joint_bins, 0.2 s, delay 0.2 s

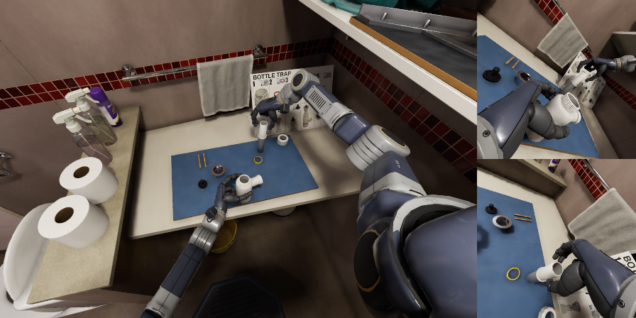R joints 35 72 -71 40 93 -65 -55, 664 -266 977, -1 0 -100, 64 76 0, 45, tips 15 18 124, 24 78 125, 6 78 125, -10 40 65, -21 39 58. L joints 20 -3 -56 73 -13 12 95, 452 -125 896, 25 -96 -14, -97 -25 0, 63, tips 15 -7 125, 24 -87 126, 6 -82 126, -10 -41 66, -21 -39 60. Torso joints 666. Base. Head -14 52. Camera 107 -20 1520, 59 -15 -79, -24 -97 0

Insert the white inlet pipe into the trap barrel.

128 128 128 128 128 128 128 137 128 131 128 128 126 128 128 126 128 128 128 128 128 128 128 128 128 128 128 128 128 128 144 128 128 128 128 130 128 128 128 128 128 128 128 128 128 128 128 128 128 128 128 128
